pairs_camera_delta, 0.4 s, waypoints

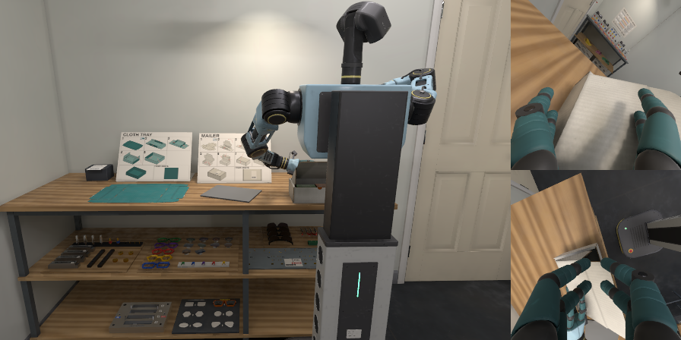R 401 -81 1416, 9 95 30, -27 31 -91, 13, tips 18 -14 131, 19 14 132, -19 14 131, -19 -14 131. L 286 13 1586, 95 31 2, 18 -48 -86, 112, tips 18 66 131, 19 -66 131, -19 -66 131, -19 66 131. Base. Camera 514, 1 -97 -25

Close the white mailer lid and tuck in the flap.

R: position x=-110 y=+30 z=-73 rotation rx=-7.5 ry=-15.9 rz=+0.7 thumb thumb_x=+0 thumb_y=+0 thumb_z=+0 index index_x=+0 index_y=+0 index_z=+0 ring ring_x=+0 ring_y=+0 ring_z=+0 | L: position x=+0 y=+0 z=+0 rotation rx=+0.1 ry=+0.0 rz=+0.0 index index_x=+0 index_y=+0 index_z=+0 middle middle_x=+0 middle_y=-1 middle_z=+0 ring ring_x=+0 ring_y=-1 ring_z=+0 | base forward=+0 left=+0 turn_left=+0.0
